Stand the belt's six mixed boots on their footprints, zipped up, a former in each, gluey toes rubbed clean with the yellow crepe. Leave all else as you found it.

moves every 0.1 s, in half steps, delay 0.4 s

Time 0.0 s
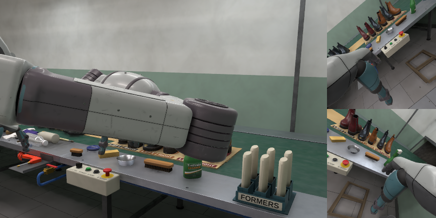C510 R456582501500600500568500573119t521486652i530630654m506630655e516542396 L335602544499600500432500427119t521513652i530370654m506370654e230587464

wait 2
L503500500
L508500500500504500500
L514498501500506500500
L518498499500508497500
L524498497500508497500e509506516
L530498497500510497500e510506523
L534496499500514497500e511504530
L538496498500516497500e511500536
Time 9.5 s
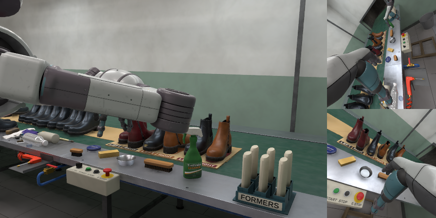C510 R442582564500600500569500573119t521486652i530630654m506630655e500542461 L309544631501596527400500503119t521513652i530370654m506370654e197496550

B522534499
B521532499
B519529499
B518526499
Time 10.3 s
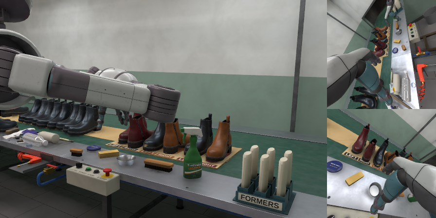C510 R435582597500600500569500572119t521486652i530630654m506630655e493542493 L302544665502596527400501504119t521513652i530370654m506370654e190496583

B507510499
B504506500
B502503500
B508502500
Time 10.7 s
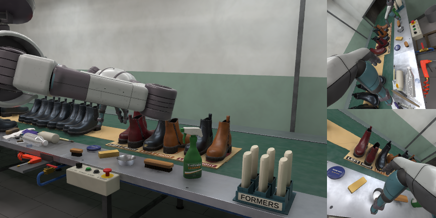C510 R433582606500600500569500572119t521486652i530630654m506630655e491542501 L300544675502596527400501504119t521513652i530370654m506370654e189496592

B522506499
B537510498
B550514497
B557515497
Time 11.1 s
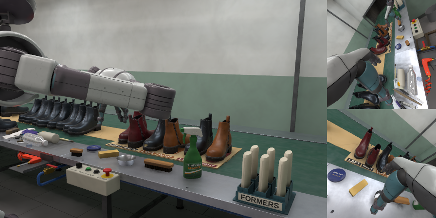C510 R432582609500600500569500572119t521486652i530630654m506630655e491542504 L300544677502596527400501504119t521513652i530370654m506370654e189496595

B557516497
B551514498
B541511498
B528507499
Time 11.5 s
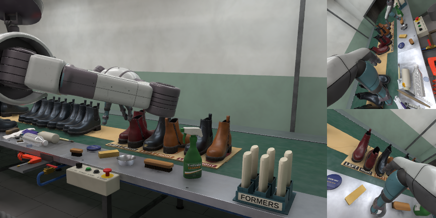C510 R441581622500600500570499572119t521486652i530630654m506630655e500542519 L309543692502596528400501505119t521514652i530370654m506370654e199496612

hold
hold
hold
hold
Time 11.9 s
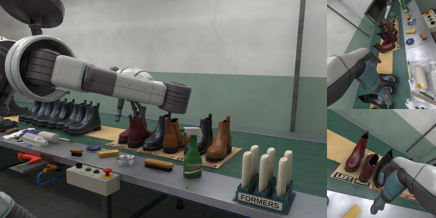C510 R452582641500600500570500571119t521486652i530630654m506630655e510542534 L321544711502596527400500505119t521514652i530370654m506370654e208496629

hold
hold
hold
hold
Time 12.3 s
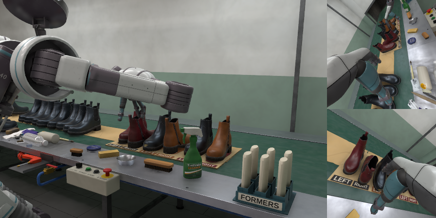C510 R452581640500600500570500571119t521486652i530630654m506630655e510542534 L320543710502596527400501505119t521514652i530370654m506370654e208496629

hold
hold
hold
R521500505497512500500t500503501i500497501m500497500
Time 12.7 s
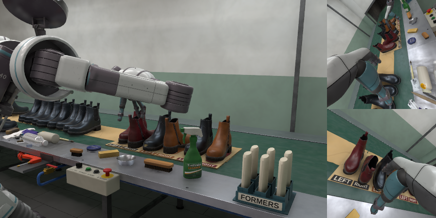C510 R453582641500600500570500571119t521486652i530630654m506630655e510542535 L321544712502596527400500505119t521514652i530370654m506370654e208496630

R543496509496528501500t500506501i500493501m500493500
R566492513494544503500t500510501i500490501m500490500
R581492515493554501500t500511501i500490500m500489500e500470527
R594492517490560501500t500511500i500491500m500489500e506430533
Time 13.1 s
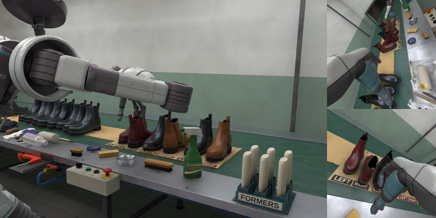C510 R453582641500600500571500571119t521486652i530630654m506630655e510542535 L321544711502596527400501505119t521514652i530370654m506370654e208496629

R601488519490564501500t500510500i500490500m500489500e507406534
R603488518490566501500t500510500i500490500m500489500e503402536
R603488518490566498500t500503500i500499500m500499500e497402541
R603488518490564498500t500514500i500493500m500496500e492404542
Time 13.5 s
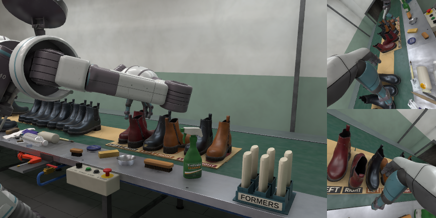C510 R467580643498600496590504544099t522498654i530617655m506618654e510536539 L321544711502596527400500505119t521514652i530370654m506370654e208496629

R600488517490564501500t500501500i500499500e487408545
R593488516493558501500t500502500i500497500m500495500e484422542
R581488515493552501500t500505500i500496500m500497500e481436542
R566494510494542500500t501518498i500489499m500494499e481450539
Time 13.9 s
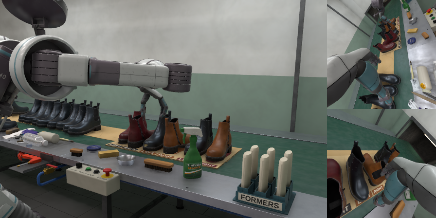C510 R488578646493599491600507498081t522508654i530609655m506609655e510517547 L321544711502596527400500505119t521514652i530370654m506370654e208496629

R551492508496532498500t500499500i500501500m500499500e483458532
R537496505496522498500i500504500m500501500e486468523
R522496504499514499500e491480517
R513498502499506499500e495490507
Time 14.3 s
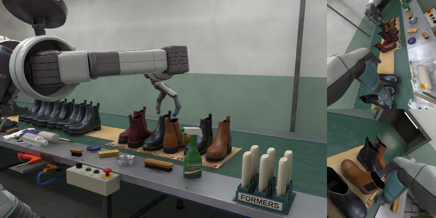C510 R505576649486598489591508459068t522515654i530603655m506605654e507503555 L321544711502596527400500505119t521514652i530370654m506370654e208496629

hold
hold
hold
R500524503t500501500i500499500m500498500e495496510
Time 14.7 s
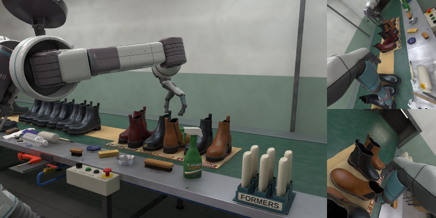C510 R512576650485598489584506445071t521512654i530605655m506604654e505498559 L321544711502596527400500505119t521514652i530370654m506370654e208497629

R500550506499500501500t500505500i500495500m500495500e490498522
R502572509t500508500i500492500m500492500e492516524
R502578509499500501500t500511500i500490500m500490500e495532521
R504570507497500500500t500510500i500489500m500489500e495538521
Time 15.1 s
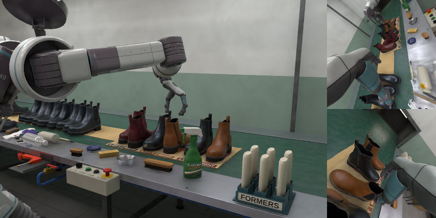C510 R512575650485598488584506445072t521512654i530605655m506604654e504498559 L321544711502596527400500505119t521514652i530370654m506370654e208496629

R501558504t500510500i500489500m500489500e495530518
R500538503t500510500m500494500
R499526501500500500500t500498500i500494500m500501500
R499516501t501506498i500495499m500497499
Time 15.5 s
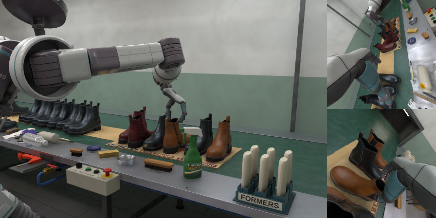C510 R513590652484598487584506445054t521521654i530596655m506595654e503503564 L321544711502596527400500505119t521514652i530370654m506370654e208496629

Rt502519495i500487497m500492498
Rt503533491i500480494m500488496
Rt503535490i500478493m500488496
Rt503535490i500477493m501488496
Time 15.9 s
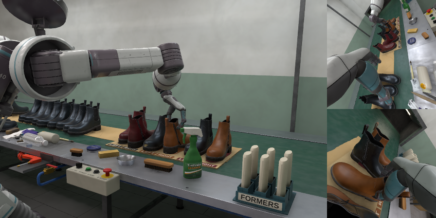C510 R513597652484598486583505445046t521524654i530589655m506591655e502506566 L321544711502596527400501505119t521514652i530370654m506370654e208496629

Ri499478494
R499500501503500500500
R497486500512500492500
R496466498523498484500
R493438493538498473500
R491414490544500468500e523442425
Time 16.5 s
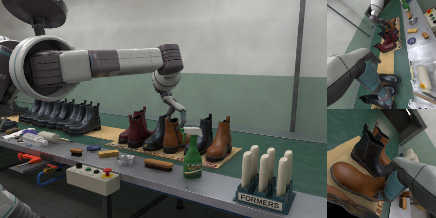C510 R513597652485598486583505445042t521526653i530588654m506589654e502506566 L321544711502596527400501505119t521514652i530370654m506370654e208496629

R492388491534500475500e514436438
R496364498518500487500e502430458
R499358501507500496500e497436467
R498356504503498500500e490432480
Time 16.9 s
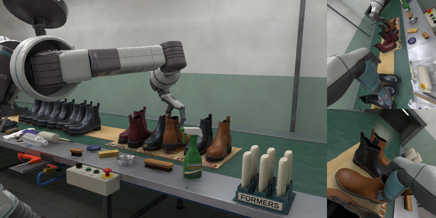C510 R513590653499600505584504447042t521525653i529587654m506589654e506499554 L321544712502596527400501505119t521514652i530370654m506370654e208496630

R490358509500490500500e487432482
R477364516500476500500e485436484
R456394532500456500500e488450484
R441428545501440501500e492466485
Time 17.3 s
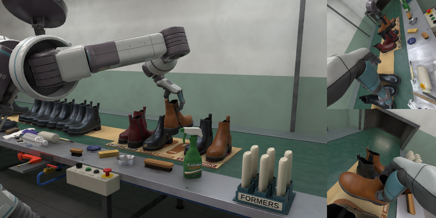C510 R512563652508598517585502447042t521525653i529587654m506589654e506485547 L321544711502596527400501505119t521514652i530370654m506370654e208496629

R432462553501432501500e498486491
R432484553503430500500e502500493
R435496554503430500500e506510492
R432498553503430503500e506514497
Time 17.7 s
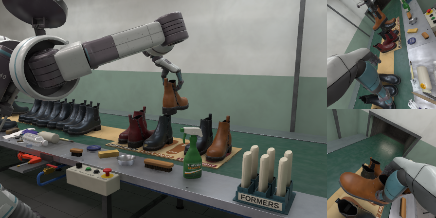C510 R506539657503598517594502467042t521525653i529587654m506589654e503474545 L321544711502596527400500505119t521514652i530370654m506370654e208496629

R432494553503430503500e506516500
R431496555504430502500e505520506
R431496555504430502500e505522509
R431498555504430504500e505530517
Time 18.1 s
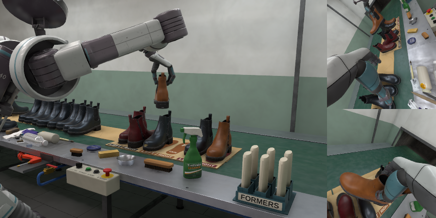C510 R492536669494599516599503516042t521525653i529587654m506589654e503475545 L321544711502596527400500505119t521514652i530370654m506370654e208496630

R432498556503430506500e503534524
R432498556504430504500e500536533
R432500556503430503500e495536542
R432500556503430503500e491540552
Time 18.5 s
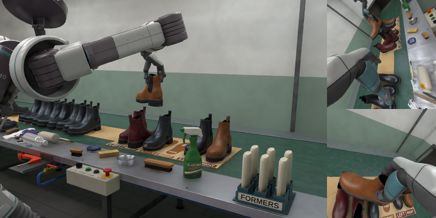C510 R478535680487599511579504561042t521525653i529587654m506589654e504479548 L321544711502596527400500505119t521514652i530370654m506370654e208496629

R431500558501430504500e486548562
R431504558501432504500e480552570
R429500559501432504500e471550581
R428502558501432504500e460556590
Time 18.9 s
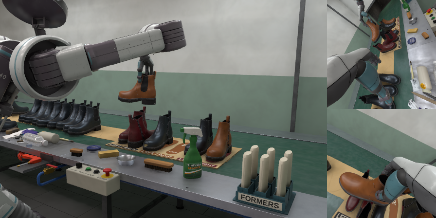C510 R464535691482598502539505592042t521525653i529587654m506589654e502485557 L321544711502596527400500505119t521514652i530370654m506370654e208496629

R428502558501430504500e449552595
R428502558500430503500e433548604
R427502556500432503500e418538609
R425512555500432503500e404534612
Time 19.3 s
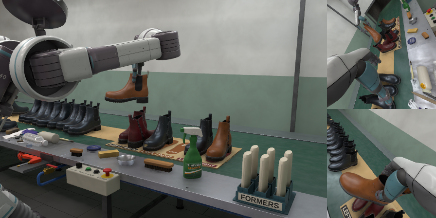C510 R449535702482598492490506599042t521525653i529587654m506589654e496495574 L321544711502596527400500505119t521514652i530370654m506370654e209496629

R430534553499432501500e389532609
R434562549499436501500e382524602
R453598535500454500500t504535490i501478494m500489498e413536571
R474620519500474500500e452554536
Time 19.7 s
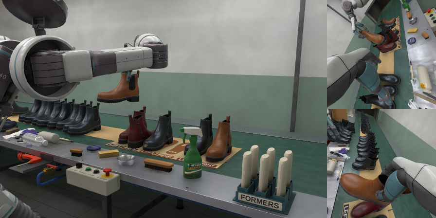C510 R435536714486598485444505583042t521525653i529587654m506589654e481503597 L321544711502596527400500505119t521514652i530370654m506370654e208496630

R494624505e484564512
R501614499e497562503
R503590497500500500500e500550500
R499570499e497536500
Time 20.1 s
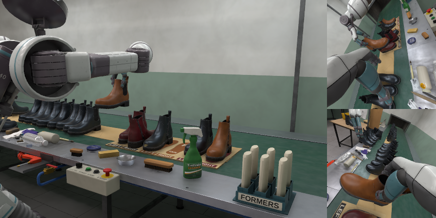C510 R423552723492598480416504555042t521526653i530587655m506589654e463512612 L321544712502596527400500505119t521514652i530370654m506370654e208496630

R497546500
R497530500
hold
R500502497
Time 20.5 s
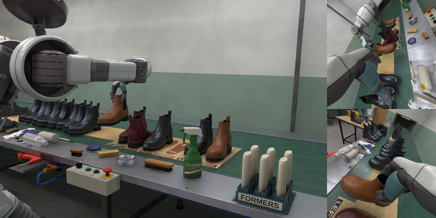C510 R423574723492598480415504553042t521526653i531587655m506589654e463523612 L321544711502596527400500505119t521514652i530370654m506370654e208496629

hold
hold
R500496500497500500500
hold
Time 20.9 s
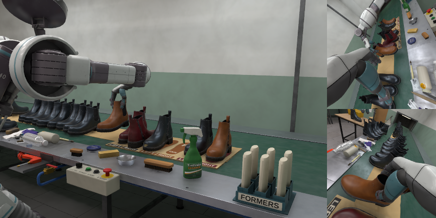C510 R423580723492598480415504553042t521526653i531587655m506589654e463525612 L321544711502596527400500505119t521514652i530370654m506370654e208496629

R496510501497500503500
R492532500497502506500
R489554499495504507500
R493562498e492536500
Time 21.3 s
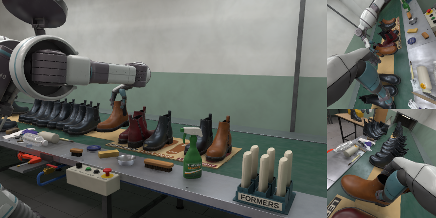C510 R423580723493598480415505553042t521526653i531587655m506589654e462525612 L321544711502596527400500505119t521514652i530370654m506370654e208496629

R496558498497502503500e490530501
R499542499499500501500e492520500
R499526499e493514501
R499516499t505535490m500488497e494508500
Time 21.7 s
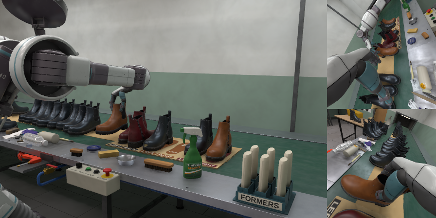C510 R421588723489597478416503554042t521526653i531587655m506589654e460531613 L321544711502596527400500505119t521514652i530370654m506370654e208496629

R499510499
hold
hold
hold
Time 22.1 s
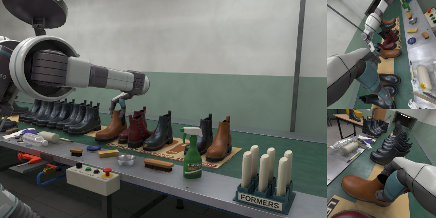C510 R421597723489597478416502554042t521526653i531587655m506589654e459535613 L321544711502596527400500505119t521514652i530370654m506370654e208496629

R497504500500500500500t502518497i499489498m500494499
Rt499500500i500499500m500499500
R500502500t500499500i500501500m500501500
R500498500
R500494500t500501500i500501500m500502500
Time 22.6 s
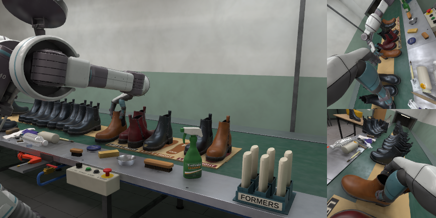C510 R421597723489597478416502554042t521525653i531587655m506589654e459535613 L321544711502596527400500505119t521514652i530370654m506370654e208496629

R499486501t500501500i500502500
R500466500t500497500i500505500m500505500
R500442500t500494499i500509500m500508500
R503412497t500491499i499511500m500511500e519450497
